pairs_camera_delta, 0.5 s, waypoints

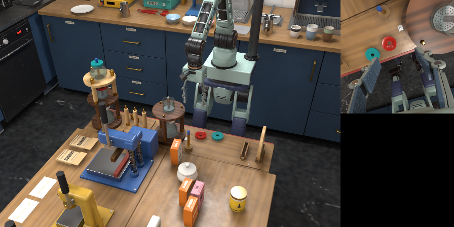R 113 -61 1662, 2 80 60, -90 -25 37, 74. Base. Camera 1172, -3 -80 -60

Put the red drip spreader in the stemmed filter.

position x=+40 y=+130 z=+88 rotation rx=+0.5 ry=+19.3 rz=+14.4 | base forward=+0 left=+0 turn_left=+0.0
